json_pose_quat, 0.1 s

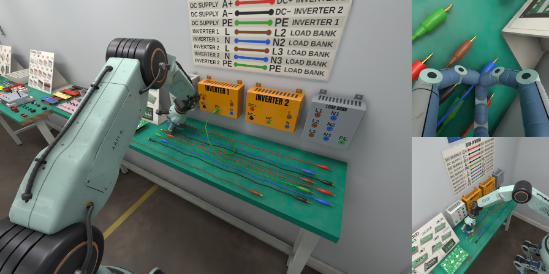R 573 341 17, 9 60 -79, 91 27 31, 1, tips 0 -9 133, 5 3 130, -8 6 133. Camera -2 -275 519, 66 47 -58, 55 -84 -6
{"arm": {"position": [0.573, 0.341, 0.017], "rotation": [0.140, -0.528, -0.786, -0.290], "gripper": 0.001, "thumb": [0.000, -0.009, 0.133], "index": [0.005, 0.003, 0.130], "middle": [-0.008, 0.006, 0.133]}}

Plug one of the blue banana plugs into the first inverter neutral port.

{"arm": {"position": [0.572, 0.341, 0.029], "rotation": [0.141, -0.528, -0.786, -0.290], "gripper": 0.000, "thumb": [0.000, 0.001, 0.126], "index": [-0.004, -0.003, 0.123], "middle": [0.005, -0.003, 0.122]}}
